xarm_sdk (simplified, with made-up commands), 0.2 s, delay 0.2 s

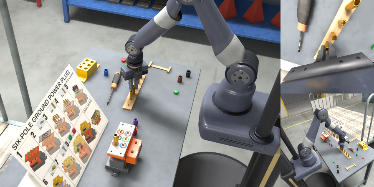R 484 -19 869, 0 0 -100, -71 -71 0, 14. Base. Camera 187 1100 1893, 17 -72 -68, -96 -27 4
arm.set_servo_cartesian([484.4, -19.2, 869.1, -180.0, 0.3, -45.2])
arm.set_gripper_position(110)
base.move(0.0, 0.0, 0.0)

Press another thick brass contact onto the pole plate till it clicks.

arm.set_servo_cartesian([484.3, -19.5, 877.5, -179.9, 0.2, -45.2])
arm.set_gripper_position(54)
base.move(-0.1, -0.1, 0.0)
